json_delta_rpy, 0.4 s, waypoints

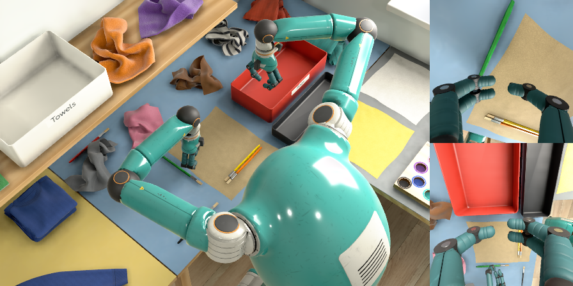R 401 -326 183, -1 1 -100, -100 0 1, 18, tips 0 -18 129, 12 17 130, -12 17 131. L 444 -8 45, 1 0 -100, 41 -91 0, 18, tips 0 18 130, 12 -17 130, -12 -17 131. Base. Camera -325 684 1614, 40 -41 -82, -76 -65 -4

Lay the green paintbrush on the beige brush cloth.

{"right": {"thumb": {"thumb_x": 0.0, "thumb_y": 0.1, "thumb_z": -0.5}, "index": {"index_x": 0.0, "index_y": 0.1, "index_z": -0.1}, "middle": {"middle_x": 0.0, "middle_y": 0.1, "middle_z": -0.1}}, "left": {"position": {"x": 32.2, "y": 29.5, "z": -8.7}, "rotation": {"roll": 0.0, "pitch": 0.0, "yaw": -17.9}, "grip": 0.15, "thumb": {"thumb_x": 0.0, "thumb_y": -0.2, "thumb_z": 0.3}, "index": {"index_x": 0.0, "index_y": -0.1, "index_z": -0.1}, "middle": {"middle_x": 0.0, "middle_y": -0.1, "middle_z": -0.1}}}
